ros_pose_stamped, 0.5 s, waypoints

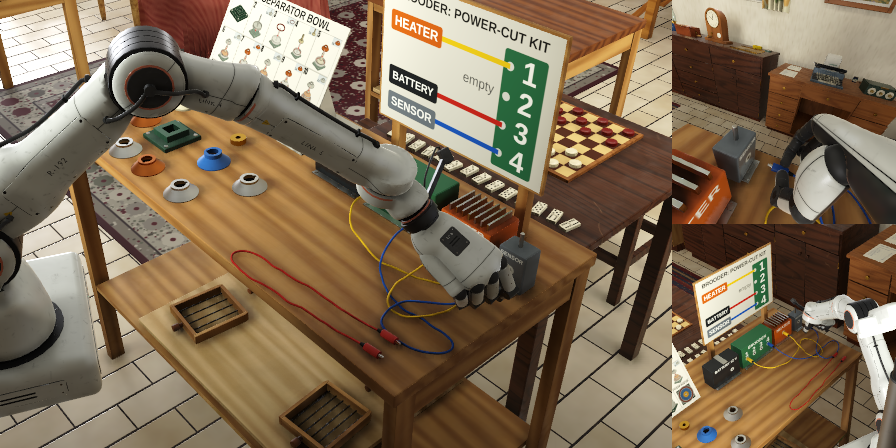R 840 -127 35, 37 15 -92, 38 -93 0, 0, tips 26 52 155, 27 79 157, 9 65 87, -15 62 78, -32 60 71. Base. Camera 235 -1037 951, 27 76 -59, 94 -34 0
pose: {position: {x: 0.8402, y: -0.1274, z: 0.0346}, orientation: {x: -0.961, y: -0.187, z: -0.201, w: 0.037}}
gripper: {position: 0.0000}
thumb: {thumb_x: 0.0259, thumb_y: 0.0517, thumb_z: 0.1545}
index: {index_x: 0.0270, index_y: 0.0786, index_z: 0.1569}
middle: {middle_x: 0.0090, middle_y: 0.0650, middle_z: 0.0871}
ring: {ring_x: -0.0146, ring_y: 0.0619, ring_z: 0.0778}
little: {little_x: -0.0320, little_y: 0.0605, little_z: 0.0708}
base: {forward: 0.0000, left: 0.0000, turn_left: 0.000}

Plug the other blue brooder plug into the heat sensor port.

pose: {position: {x: 0.8550, y: -0.1194, z: 0.0364}, orientation: {x: -0.963, y: -0.187, z: -0.191, w: 0.038}}
gripper: {position: 0.0004}
thumb: {thumb_x: 0.0278, thumb_y: 0.0629, thumb_z: 0.1493}
index: {index_x: 0.0283, index_y: 0.0686, index_z: 0.1517}
middle: {middle_x: 0.0090, middle_y: 0.0646, middle_z: 0.0874}
ring: {ring_x: -0.0148, ring_y: 0.0620, ring_z: 0.0781}
little: {little_x: -0.0312, little_y: 0.0604, little_z: 0.0715}
base: {forward: 0.0000, left: 0.0001, turn_left: 0.000}
